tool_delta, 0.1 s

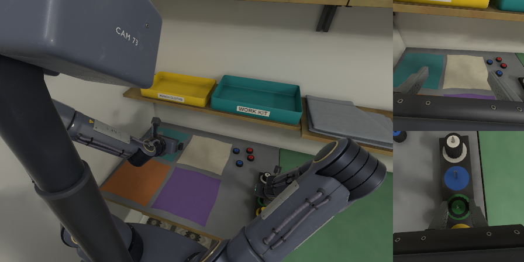R 308 764 514, 16 88 44, 95 -1 -32, 37. L -87 536 631, 35 44 83, 92 0 -38, 110. Base. Camera 819, 1 62 78, 100 -1 0

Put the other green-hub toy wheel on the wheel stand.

R498500503500500500491 L500500500500500500500 B500500500
